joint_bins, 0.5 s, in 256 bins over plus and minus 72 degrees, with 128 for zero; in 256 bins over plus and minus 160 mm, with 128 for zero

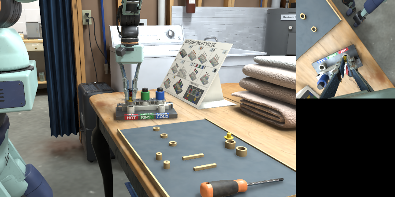R joints 8 59 60 109 115 -55 15, 411 274 852, 0 1 -100, -93 36 0, 11. Torso joints 376. Camera 160 -765 1112, 28 93 -25, 96 -29 0

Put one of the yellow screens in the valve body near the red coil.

127 129 126 127 127 129 129 16 128
